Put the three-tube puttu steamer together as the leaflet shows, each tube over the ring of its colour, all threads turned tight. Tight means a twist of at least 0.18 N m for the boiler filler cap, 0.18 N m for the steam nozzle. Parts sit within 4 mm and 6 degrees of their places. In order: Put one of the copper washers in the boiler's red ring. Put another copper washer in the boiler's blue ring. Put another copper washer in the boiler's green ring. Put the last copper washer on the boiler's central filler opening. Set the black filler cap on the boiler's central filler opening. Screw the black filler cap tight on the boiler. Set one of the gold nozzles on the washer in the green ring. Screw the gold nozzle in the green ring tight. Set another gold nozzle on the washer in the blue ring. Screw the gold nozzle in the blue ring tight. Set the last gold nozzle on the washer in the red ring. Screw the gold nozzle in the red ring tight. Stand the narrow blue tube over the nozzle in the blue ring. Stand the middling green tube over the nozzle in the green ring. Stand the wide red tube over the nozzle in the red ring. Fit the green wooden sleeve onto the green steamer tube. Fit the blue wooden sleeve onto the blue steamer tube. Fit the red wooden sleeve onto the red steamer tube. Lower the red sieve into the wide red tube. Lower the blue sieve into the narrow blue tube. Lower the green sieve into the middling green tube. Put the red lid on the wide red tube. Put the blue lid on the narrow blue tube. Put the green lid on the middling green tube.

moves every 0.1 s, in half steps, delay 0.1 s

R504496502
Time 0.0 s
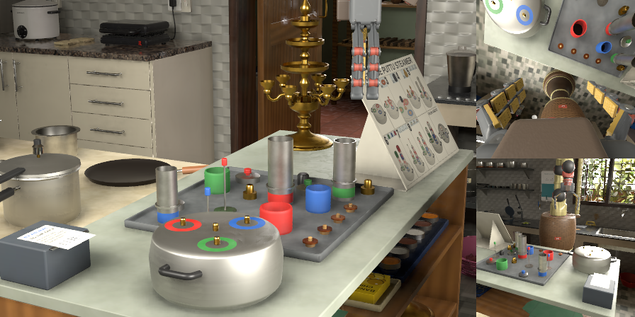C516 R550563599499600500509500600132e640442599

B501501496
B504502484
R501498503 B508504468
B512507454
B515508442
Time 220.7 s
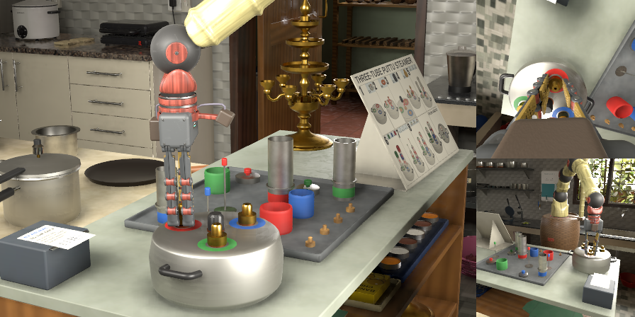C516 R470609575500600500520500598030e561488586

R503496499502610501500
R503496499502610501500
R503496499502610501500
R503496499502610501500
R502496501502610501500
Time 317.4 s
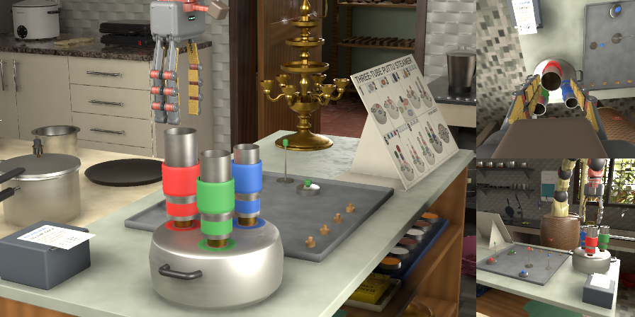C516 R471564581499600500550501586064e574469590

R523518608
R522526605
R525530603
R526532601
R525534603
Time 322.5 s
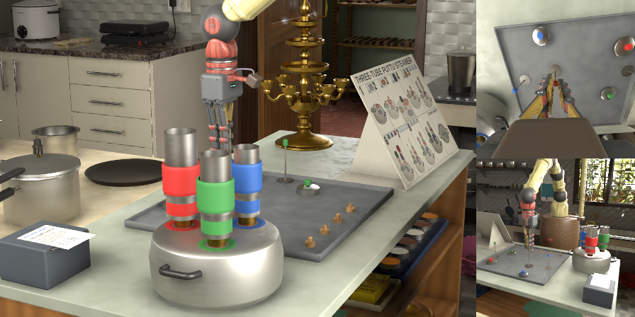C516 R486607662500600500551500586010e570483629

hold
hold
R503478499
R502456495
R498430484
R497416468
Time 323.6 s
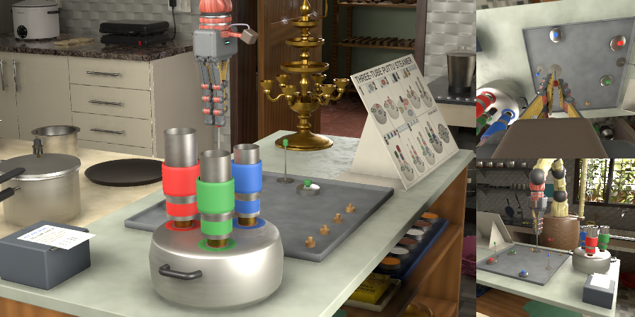C516 R484581648500600500550500586009e576471620

R487424420
R486426417
R486430417
R487430416
R487432416
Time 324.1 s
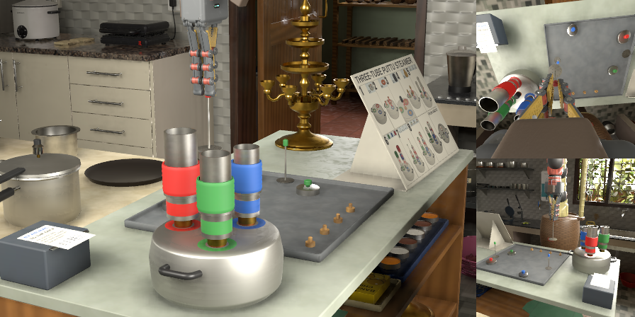C516 R480562626500600500550500586009e580464609

R486434413
R486434413
R486436411
R485438410
R485442409
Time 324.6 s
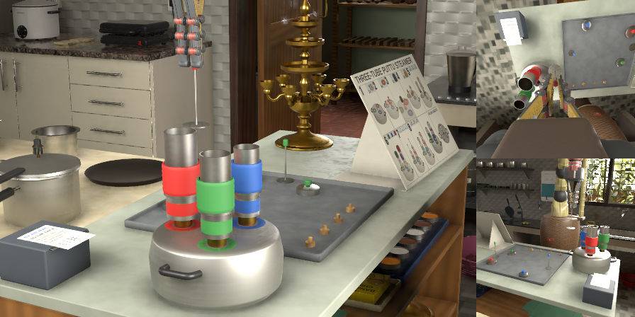C516 R475545602500600500550500586009e579462599

R485450409
R487466414
R489486425
R494506454499500502500
R502518481
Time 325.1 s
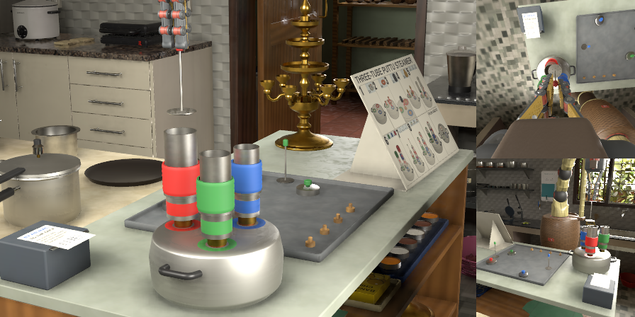C516 R471535578500600500550500586009e575465589

R505516498
R504506502
R504500502
hold
hold
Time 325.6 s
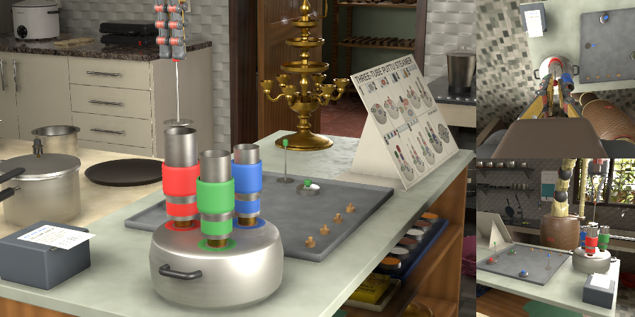C516 R470539576500600500550500586009e575466588

R504496500
hold
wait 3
R505496502
hold
hold
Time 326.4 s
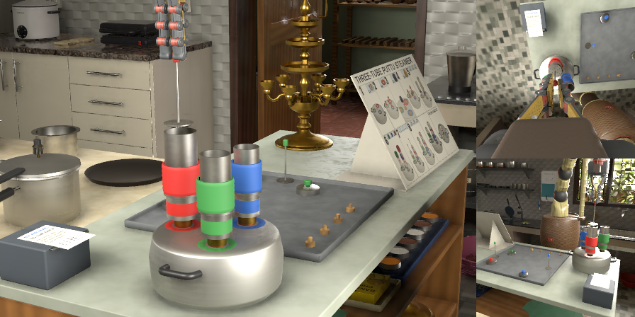C516 R470539576500600500550500586009e575466588

hold
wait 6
R506500501
R508504501
R508506501
R505506502
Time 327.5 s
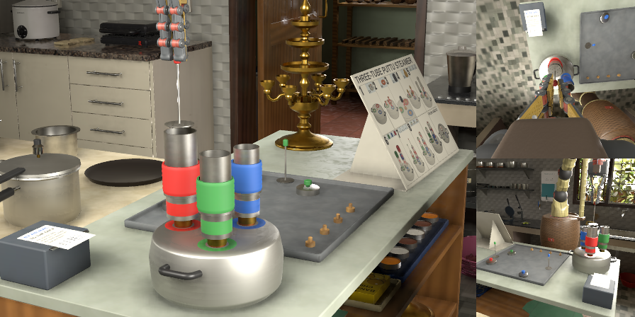C516 R471540576500600500550500586009e576466588

R504506502
R504508502
R504508500
R504506500
hold
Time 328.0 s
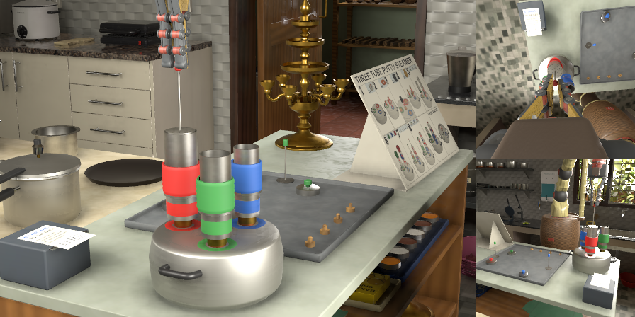C516 R471543576500600500550500586009e575466588

hold
hold
R505510502
R504526502
R504542502
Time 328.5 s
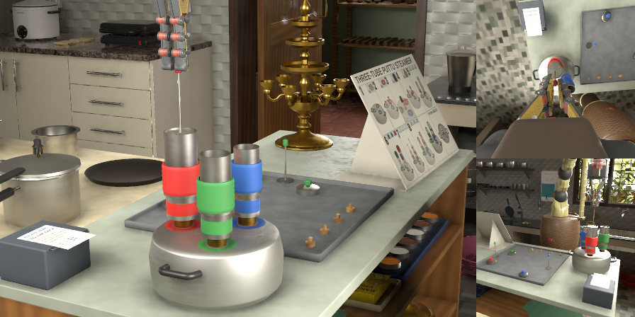C516 R471544576500600500550500586009e575466588

R504550500
R506556501
R504556500
R505554502
R505552502
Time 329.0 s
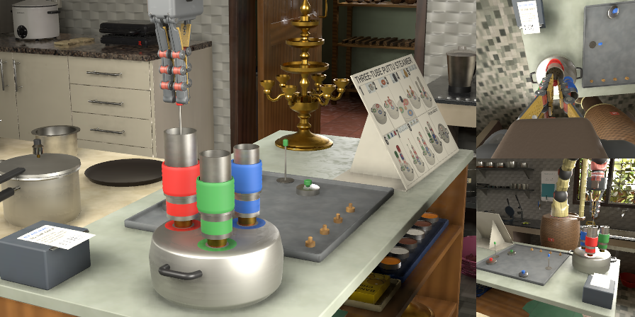C516 R471559576500600500550500586009e574469588

R504540502
R504528500
R504510500
hold
hold
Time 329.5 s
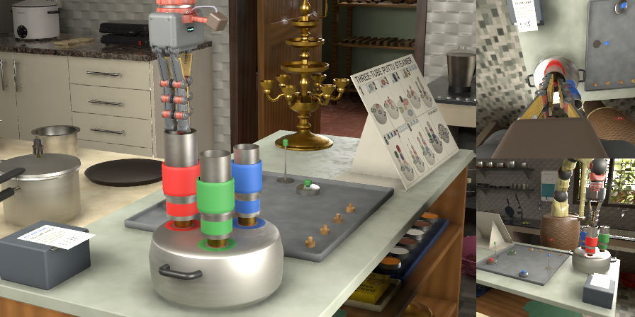C516 R471569576500600500551500586009e572471588

hold
R504496502500500500512
hold
hold
hold
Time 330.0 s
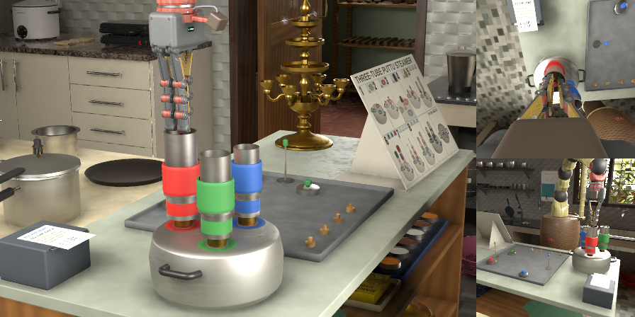C516 R471569576500600500550500586011e572471588

hold
hold
hold
hold
hold
